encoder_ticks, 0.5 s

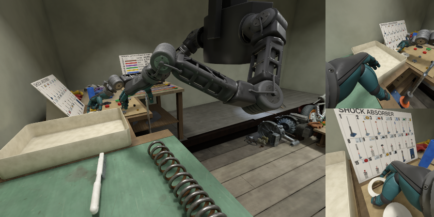R joints 47 17 -39 57 10 -50 86, 782 -216 872, 38 38 -84, 70 -71 0, 44, tips 15 7 124, 15 88 125, 6 44 69, -10 40 61. L joints 31 27 -17 99 59 -79 16, 579 145 1002, -16 -47 -87, -94 34 0, 84, tips 15 3 124, 21 -96 126, 4 -96 126, -12 -97 122. Torso joints 374. Base. Camera 703 733 1182, -33 -88 -35, -92 38 -7
2582,2245,1604,2692,2162,1477,3032,44,15,7,124,15,88,125,6,44,69,-10,40,61,2400,2353,1856,3175,2718,1153,2234,84,15,3,124,21,-96,126,4,-96,126,-12,-97,122,374,0,0,2048

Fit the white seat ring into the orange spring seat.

2539,2328,1612,3000,2217,1284,3024,29,15,25,124,16,69,125,6,44,64,-10,42,56,2401,2352,1855,3175,2718,1153,2234,84,15,3,124,21,-97,126,4,-96,126,-12,-97,122,373,0,0,2048
